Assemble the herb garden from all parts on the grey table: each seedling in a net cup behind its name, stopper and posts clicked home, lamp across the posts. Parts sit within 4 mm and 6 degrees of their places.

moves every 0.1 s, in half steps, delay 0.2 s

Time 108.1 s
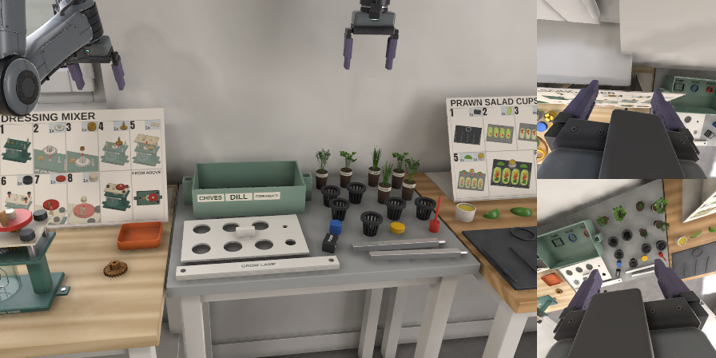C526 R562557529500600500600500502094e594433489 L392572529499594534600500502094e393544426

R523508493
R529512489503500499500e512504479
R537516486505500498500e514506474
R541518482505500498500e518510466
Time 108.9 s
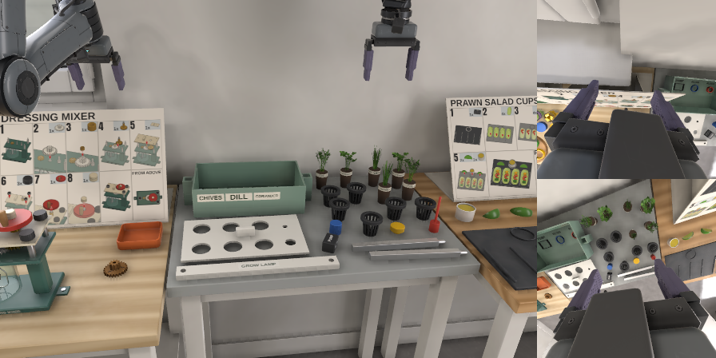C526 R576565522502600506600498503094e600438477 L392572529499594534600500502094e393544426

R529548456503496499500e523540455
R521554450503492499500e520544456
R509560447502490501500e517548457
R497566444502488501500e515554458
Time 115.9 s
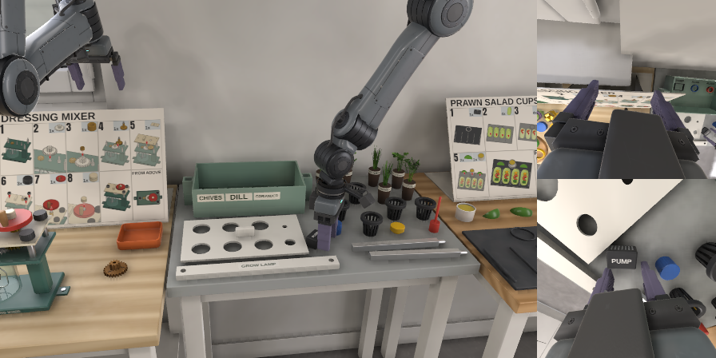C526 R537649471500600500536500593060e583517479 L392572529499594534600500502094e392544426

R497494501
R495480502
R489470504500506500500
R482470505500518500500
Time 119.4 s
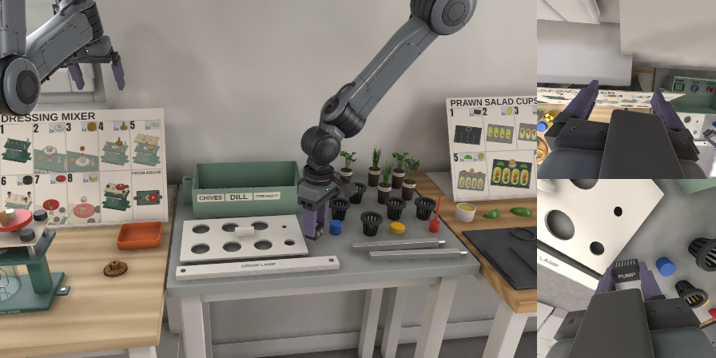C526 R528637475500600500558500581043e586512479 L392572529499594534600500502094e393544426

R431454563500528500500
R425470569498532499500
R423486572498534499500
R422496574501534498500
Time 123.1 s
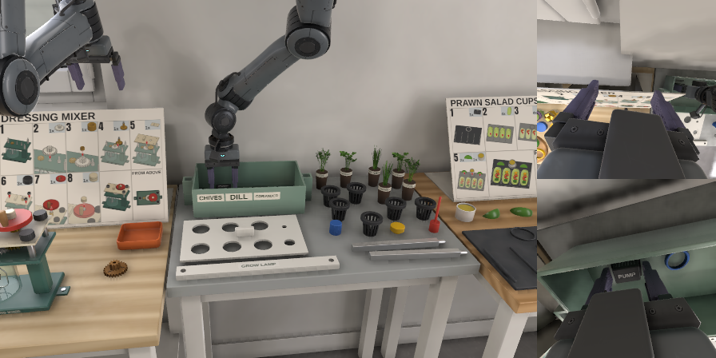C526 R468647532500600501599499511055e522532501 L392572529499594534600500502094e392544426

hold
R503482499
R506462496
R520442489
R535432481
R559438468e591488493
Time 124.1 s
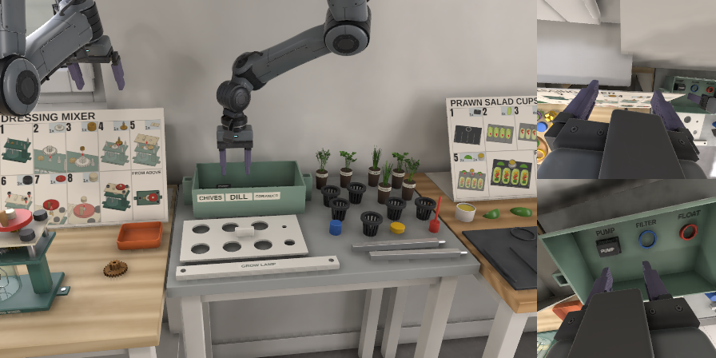C526 R483628523500600501599500511055e551528498 L392572529499594534600500502094e393543426

R591502445
R590502447e584468461
R590502447499500502500e579462461
R589502449e575458457
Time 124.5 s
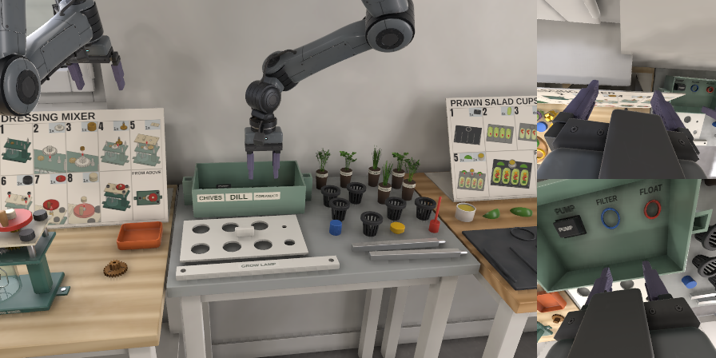C526 R502627511500600500599499511050e570523489 L392572529499594534600500502094e393544426

R590504447e569458455
R589506446e562456456
R589512446
R586522451
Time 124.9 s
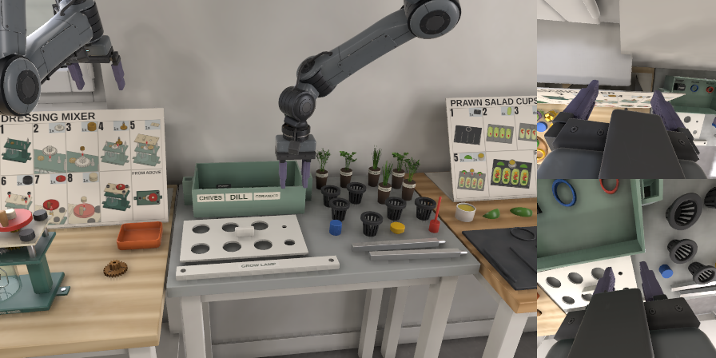C526 R522628499500600500599500511046e585514479 L392572529499594534600500502094e393544426

R578530454
R559538463
R539544476
R520538489
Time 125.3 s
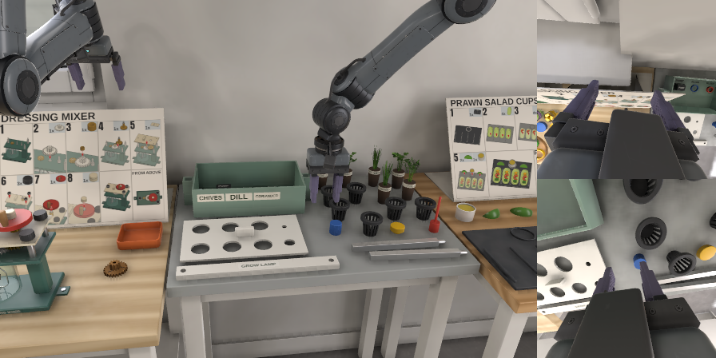C526 R540633489500600500599500511046e592508471 L392572529499594534600500502094e393544426

R506526496
R500512500
hold
R502500501
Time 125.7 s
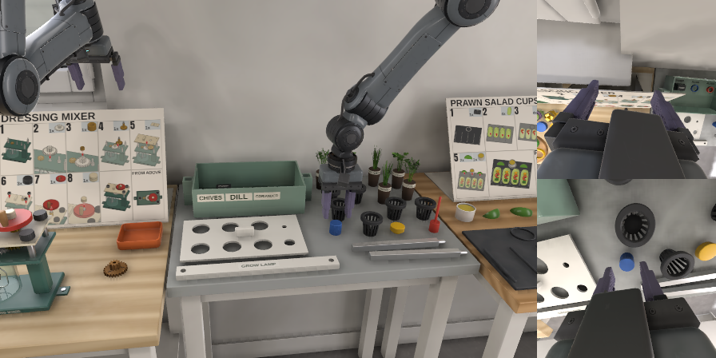C526 R544640486499600500599500511046e590511471 L392572529499594534600500502094e393544426

hold
hold
hold
R500512500
R500524500
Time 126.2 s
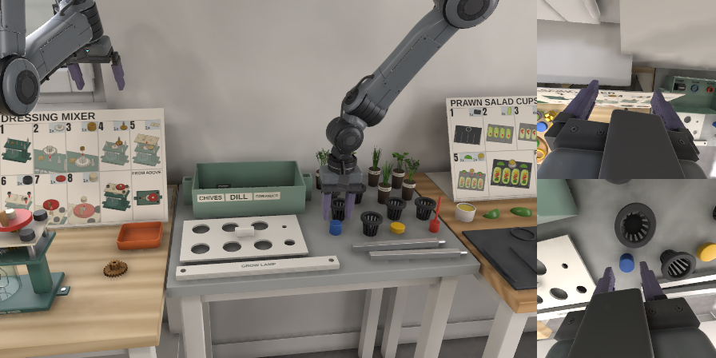C526 R544641486500600500599500511046e590511471 L392572529499594534600500502094e393544426

R498532499
R500532500
R500526500
R500516500
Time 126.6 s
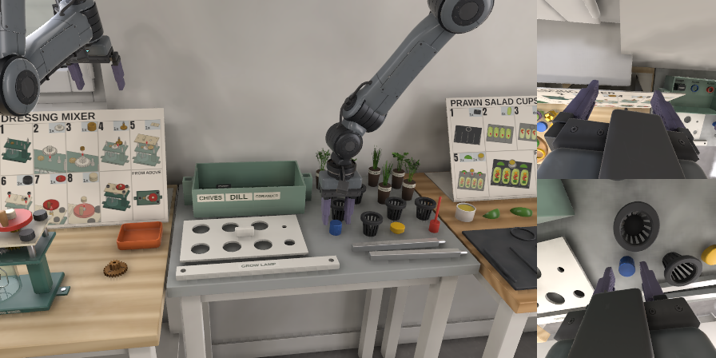C526 R544646487500600500599500511046e587515471 L392572529499594534600500502094e392544426

R500508500e494504508
hold
hold
R500500500500500500474
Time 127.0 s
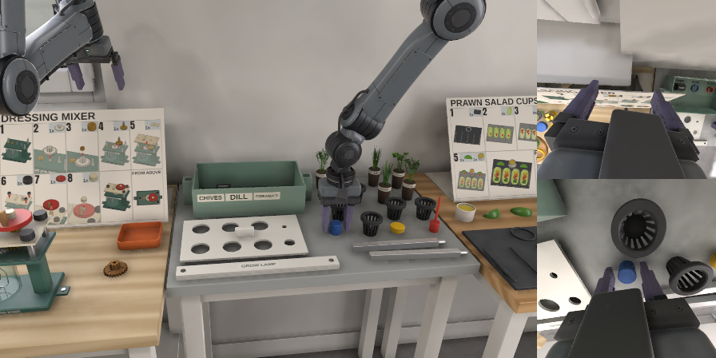C526 R544649486500600500599500511046e586516472 L392572529499594534600500502094e393543426

hold
hold
hold
hold
hold
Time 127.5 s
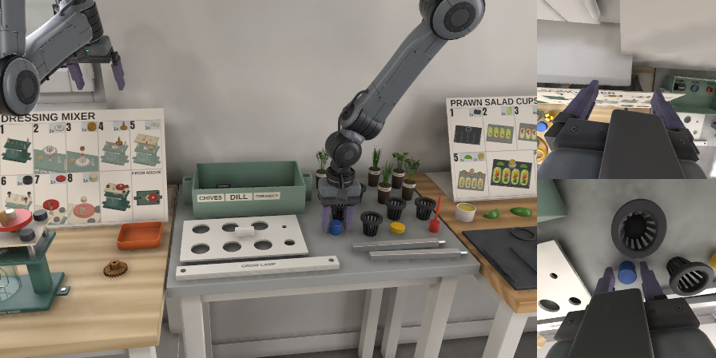C526 R544649486500600500599500511033e586516472 L392572529499594534600500502094e393544426

hold
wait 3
R500482500
R498460504
R491438511
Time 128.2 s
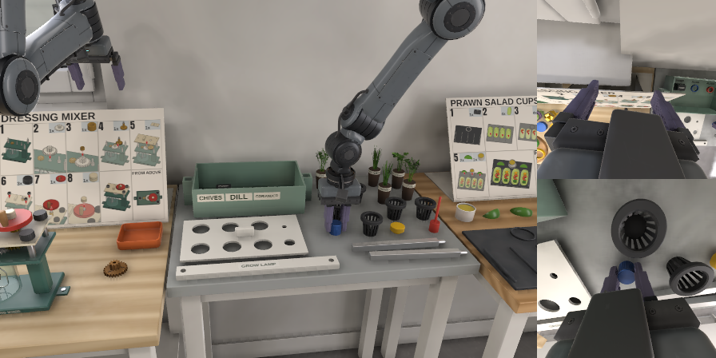C526 R544648486500600500599500511029e587515472 L392572529499594534600500502094e393544426

R478422519498498499500
R460422535
R444434549500498500500
R431452561500496500500
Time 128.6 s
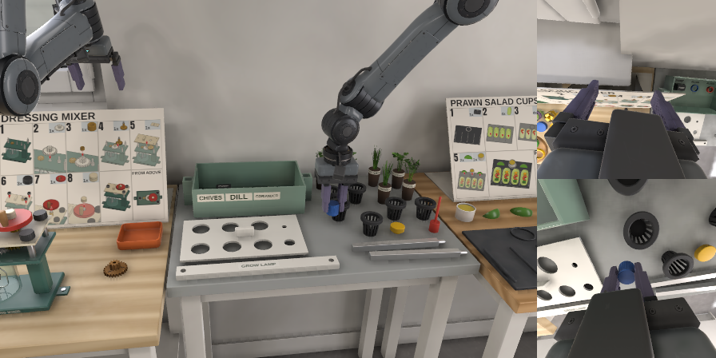C526 R539632491500600500599500511029e592508473 L392572529499594534600500502094e393544426

R424470566500496500500e458528553
R420486569500496500500
R419496571500496500500
R419502571498496499500
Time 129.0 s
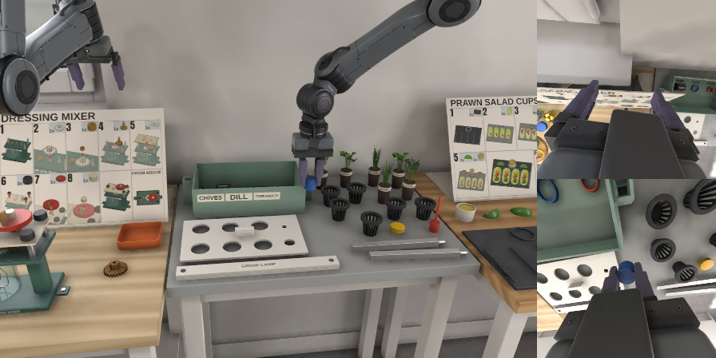C526 R523625505500600500599500514029e584513483 L392572529499594534600500502094e392543426

R419504571
R420510569501496498500
R423518568e417524552
R430532562500496500500
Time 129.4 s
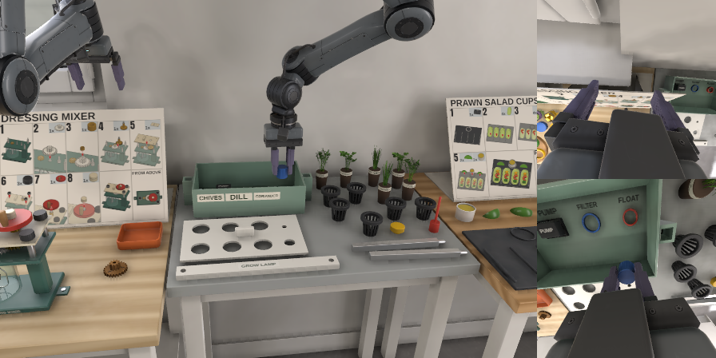C526 R506626521500600500599500517029e567521494 L392572529499594534600500502094e392543426

R437546555
R455556536
R475556521
R491544511
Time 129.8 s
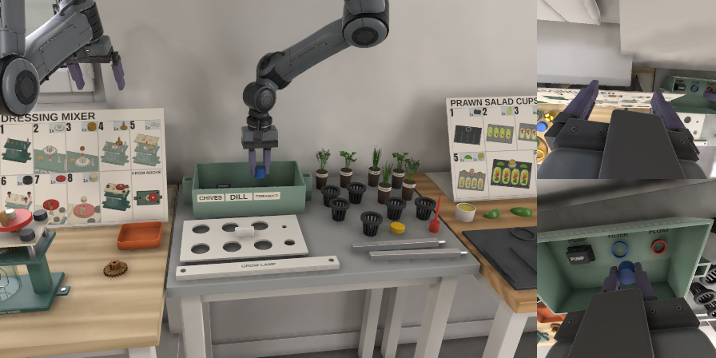C526 R492635533500600499598500519029e548526502 L392572529499594534600500502094e392544426

R498528504
R502514501
hold
hold
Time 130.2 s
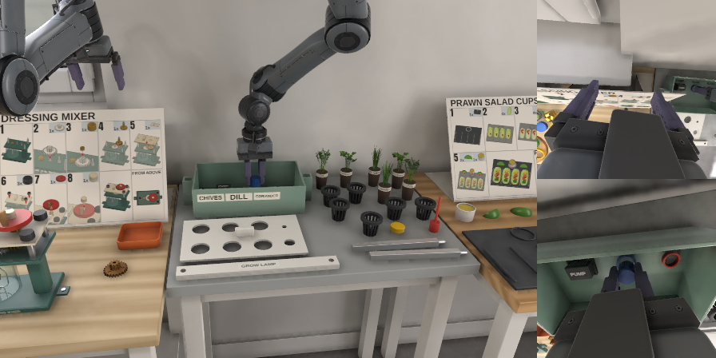C526 R491643534500600500598500519029e543528502 L392572529499594534600500502094e392544426

hold
R498502499
R498506499
R496510498502498501500
R498512499
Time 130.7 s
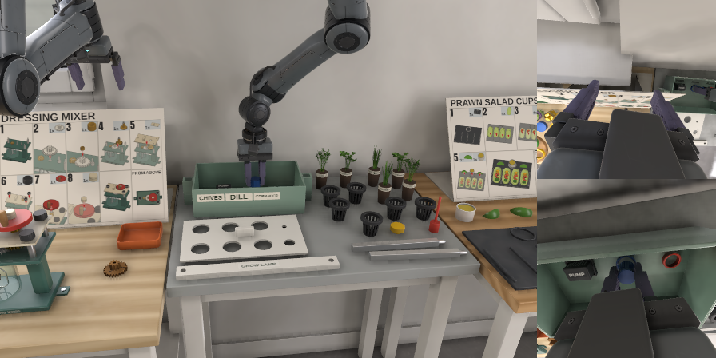C526 R491643534500600500598500519029e542529502 L392572529499594534600500502094e392544426

R500512500
R499510502
R500510500
R501510498
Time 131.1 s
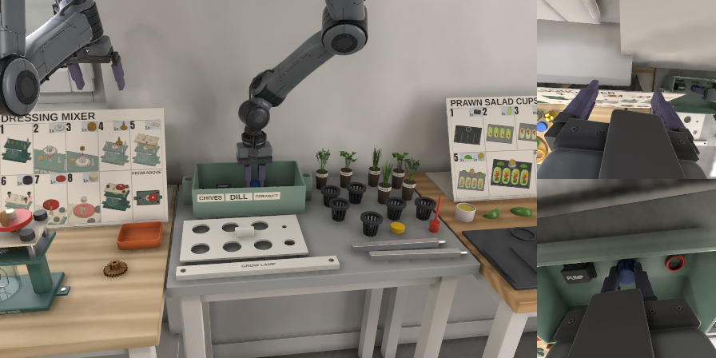C526 R490646534500600500598500520029e541529501 L392572529499594534600500502094e392544426

R500510500500500500512
R499506502
hold
hold
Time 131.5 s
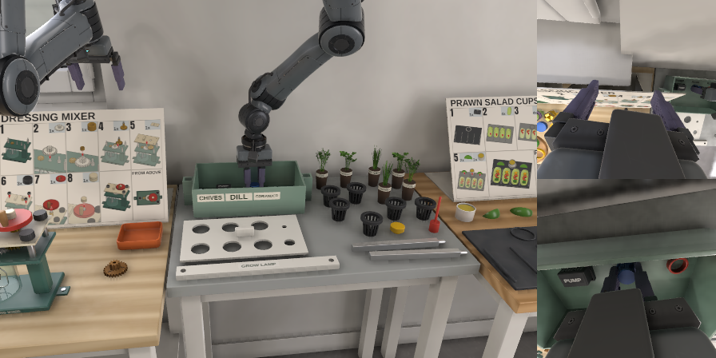C526 R490648534500600500598500520029e539530501 L392572529499594534600500502094e392544426

hold
hold
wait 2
R501482498
R505462498
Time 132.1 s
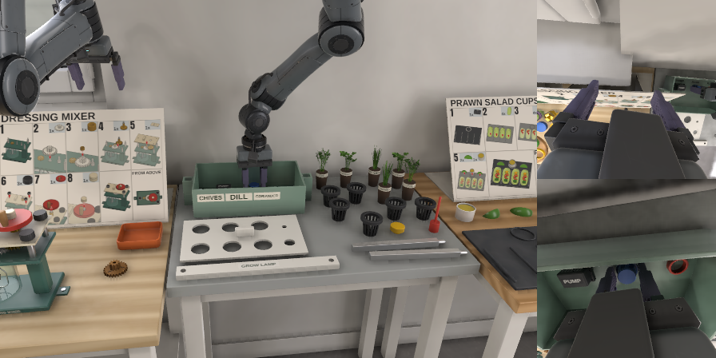C526 R490648534500600500598500520041e540530501 L392572529499594534600500502094e392544426

R522442495e555478505
R536428488e574470501
R558432478e586470489
R577444471e591468478
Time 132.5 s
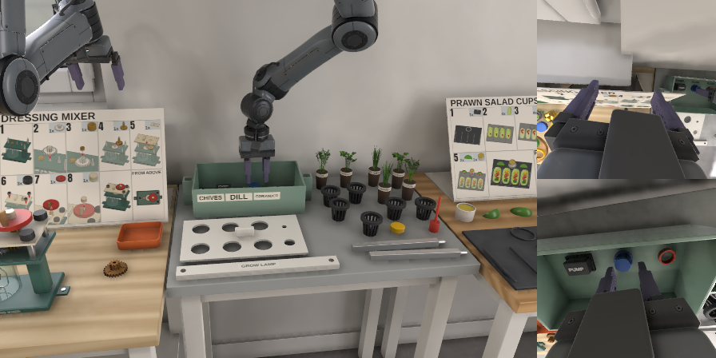C526 R495636533500600501598500520041e551526501 L392572529499594534600500502094e393543426

R590460466e591466469
R595472464e586462465
R596484463
R596490463
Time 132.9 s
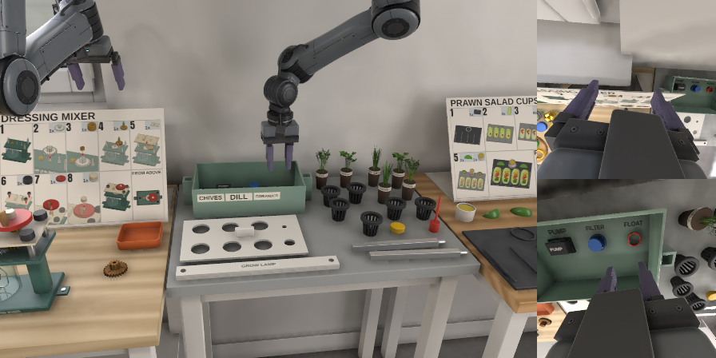C526 R513626526500600501598500520041e571518495 L392572529499594534600500502094e393544426

R598490463
R598490463500500500486
R600492464
R598492463
